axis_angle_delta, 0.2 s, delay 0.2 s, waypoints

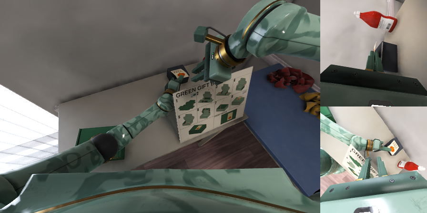R 444 -128 281, 35 31 -88, 94 -14 32, 20. L 607 -125 94, 87 -48 -7, -8 0 -100, 0. Base. Camera 150 -2 583, 50 -1 -87, -2 -100 0

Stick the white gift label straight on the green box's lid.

right position: 0.0 0.0 0.0; rotation: -0.02 -0.71 -0.71 0.7
left position: -1.6 4.3 3.4; rotation: -0.34 0.94 -0.02 1.6; gripper: 0.0
base: 0.0 0.0 0.0
